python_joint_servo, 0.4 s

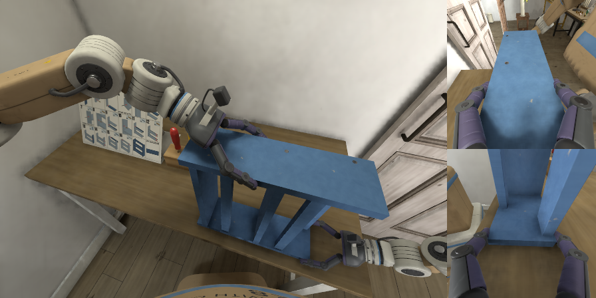R joints -15 49 -11 84 -54 29 90, 249 -269 14, 31 85 -43, 94 -34 0, 103, tips 0 -60 147, 0 59 147. L joints 88 21 -78 99 -45 27 163, 318 -77 354, -29 -82 -50, -94 34 0, 102, tips 0 60 146, 0 -59 147. Torso joints 567. Base. Camera 95 -5 634, 66 -2 -75, -4 -100 0
right.servo_j([-0.270, 0.850, -0.199, 1.464, -0.941, 0.504, 1.568])
right.gripper.move(0.103)
right.move_thumb(0.000, -0.060, 0.147)
right.move_index(0.000, 0.059, 0.147)
left.servo_j([1.540, 0.362, -1.367, 1.726, -0.790, 0.470, 2.836])
left.gripper.move(0.102)
left.move_thumb(0.000, 0.060, 0.146)
left.move_index(0.000, -0.059, 0.147)
torso.move(0.567)
base.move(0.000, 0.000, 0.000)

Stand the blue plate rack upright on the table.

right.servo_j([-0.385, 0.909, -0.065, 1.615, -0.940, 0.501, 1.664])
right.gripper.move(0.088)
right.move_thumb(0.000, -0.014, 0.142)
right.move_index(0.000, -0.007, 0.131)
left.servo_j([1.554, 0.399, -1.331, 1.732, -0.797, 0.514, 2.845])
left.gripper.move(0.087)
left.move_thumb(0.000, 0.014, 0.141)
left.move_index(0.000, 0.007, 0.131)
base.move(0.000, 0.000, 0.001)
